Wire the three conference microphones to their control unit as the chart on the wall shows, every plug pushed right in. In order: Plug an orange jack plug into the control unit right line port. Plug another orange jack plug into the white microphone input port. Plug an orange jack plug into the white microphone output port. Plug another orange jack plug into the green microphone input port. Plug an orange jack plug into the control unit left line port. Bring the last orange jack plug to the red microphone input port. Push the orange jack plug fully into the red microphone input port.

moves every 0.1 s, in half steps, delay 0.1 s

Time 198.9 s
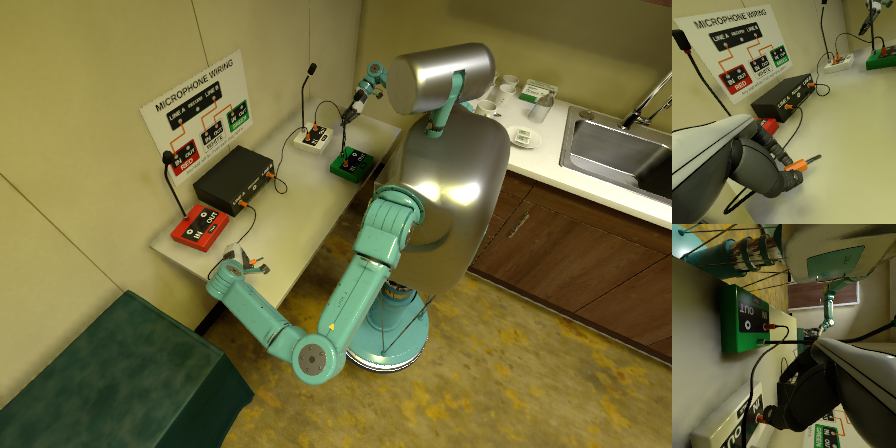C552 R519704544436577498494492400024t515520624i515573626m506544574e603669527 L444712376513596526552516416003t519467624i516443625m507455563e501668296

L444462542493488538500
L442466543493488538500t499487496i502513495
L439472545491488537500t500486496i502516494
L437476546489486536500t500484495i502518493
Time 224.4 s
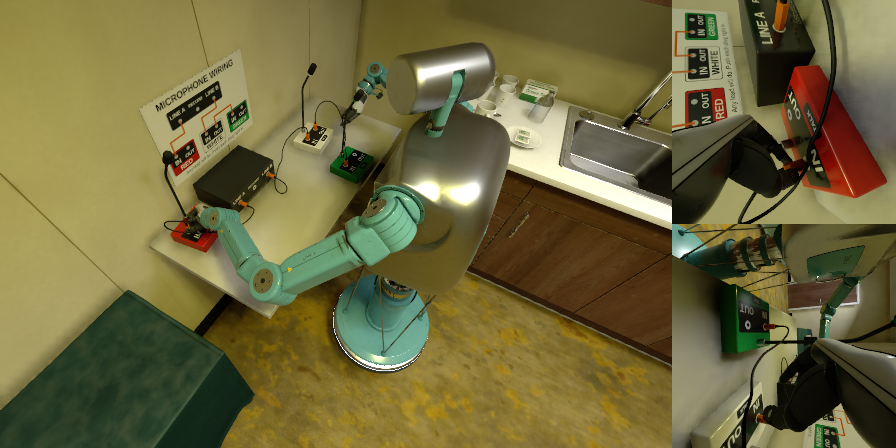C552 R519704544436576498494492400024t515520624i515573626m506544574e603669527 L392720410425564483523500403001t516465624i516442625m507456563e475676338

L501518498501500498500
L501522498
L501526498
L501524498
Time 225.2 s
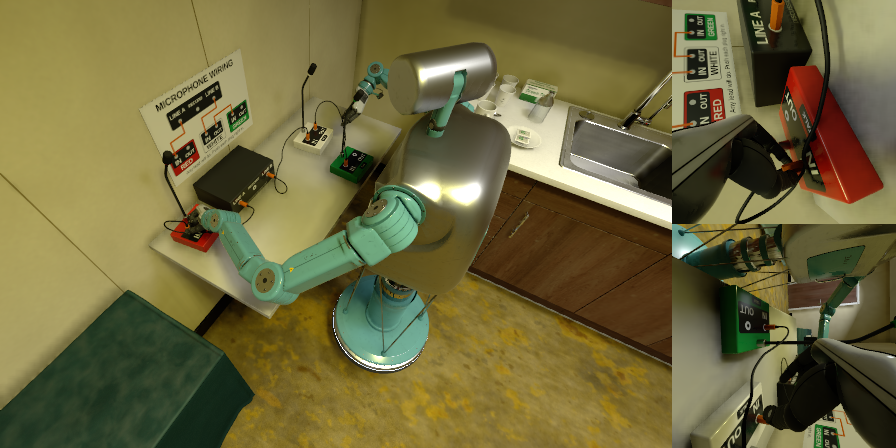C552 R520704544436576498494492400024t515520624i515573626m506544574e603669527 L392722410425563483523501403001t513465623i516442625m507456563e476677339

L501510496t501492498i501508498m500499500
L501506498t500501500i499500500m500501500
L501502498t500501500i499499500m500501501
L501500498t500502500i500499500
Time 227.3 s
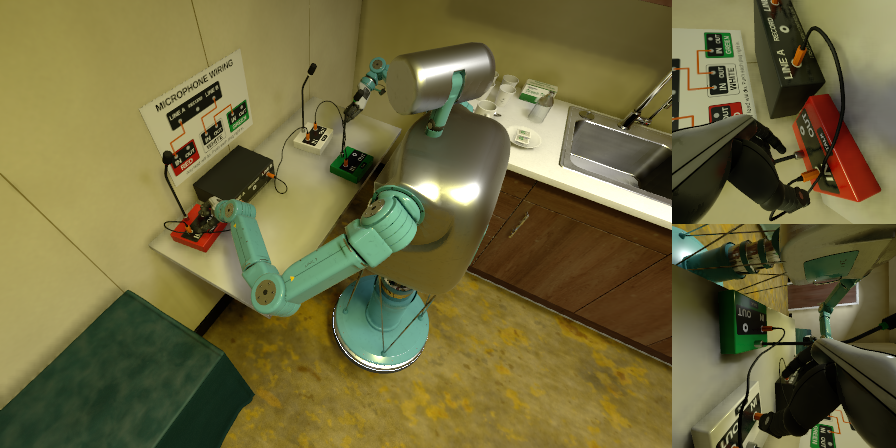C552 R524697548436576498494492400047t515505624i515589626m506544574e605666528 L409707410425564483523500403047t515495625i515411625m506457574e477674329

R532448526 L575434484
R532448526 L577434485
R530452525 L570438487
R525462522 L557448490
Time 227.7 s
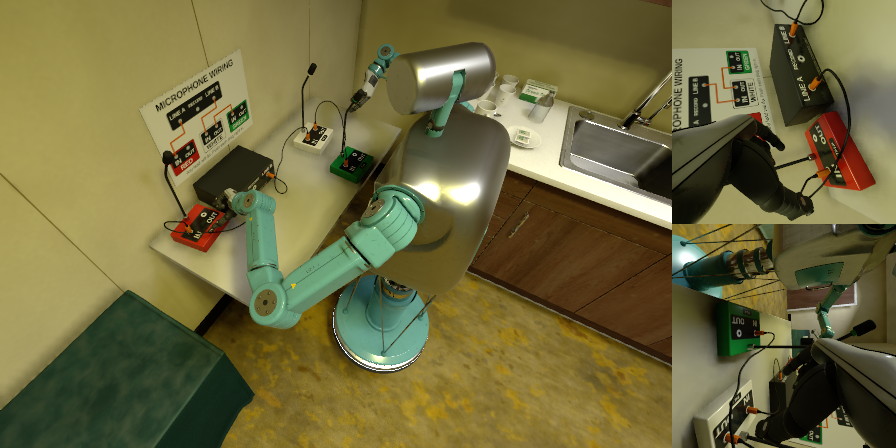C552 R530688553436576498494492400049t515503624i515590626m506544574e607660530 L423695407425564483522501403049t515497625i515410625m506457574e478670322

R518470516 L544460492
R512480510 L529476494
R507490506 L516486496
L507494498
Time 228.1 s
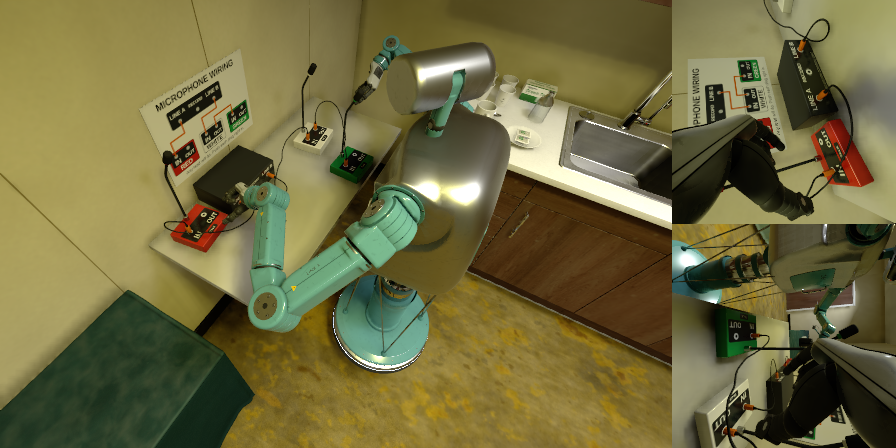C552 R532683555436576498494492400049t515503624i515590626m506544574e607657531 L430690406425564483523500403049t515497625i515410625m506457574e478669320

hold
R500500500
hold
hold
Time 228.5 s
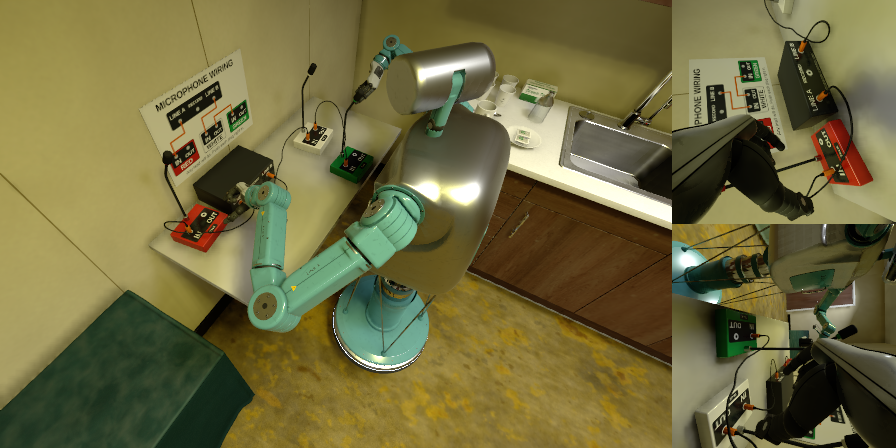C552 R533683556436576498494492400049t515503624i515590626m506544574e607657531 L430689406425564483523500403049t515497625i515410625m506457574e478669320

hold
hold
hold
hold
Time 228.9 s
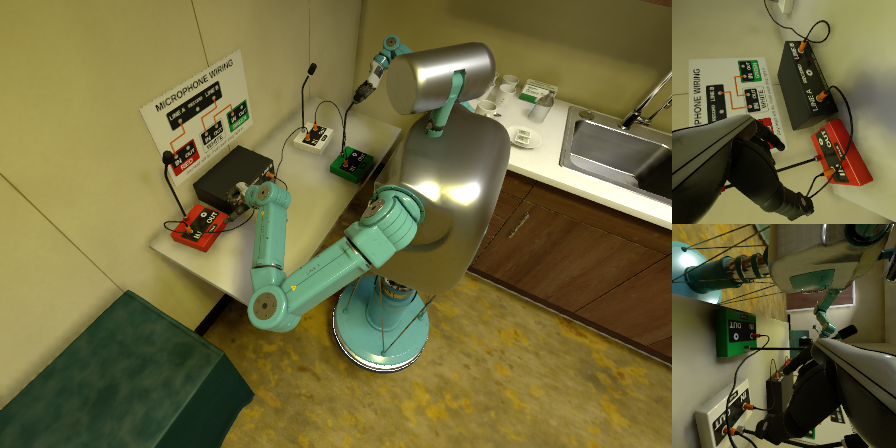C552 R533683556436577498494492400049t515503624i515590626m506544574e607657531 L430689406426564483523500403049t515497625i515410625m506457574e478669320

done
